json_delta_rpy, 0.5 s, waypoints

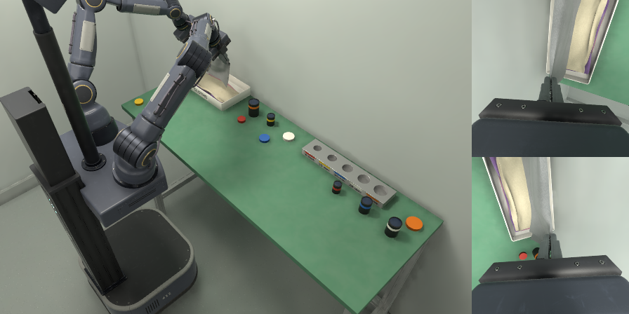R 632 20 1054, 45 1 -89, 89 2 45, 2. L 627 210 1053, 45 1 -89, -89 -2 -45, 2. Base. Camera -307 -1140 2002, 45 53 -72, 75 -66 -2

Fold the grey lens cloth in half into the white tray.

{"right": {"position": {"x": 54.9, "y": 0.6, "z": -28.1}, "rotation": {"roll": 0.2, "pitch": -7.6, "yaw": 0.5}}, "left": {"position": {"x": 53.2, "y": 0.8, "z": -27.6}, "rotation": {"roll": 0.4, "pitch": -7.4, "yaw": 0.2}}}
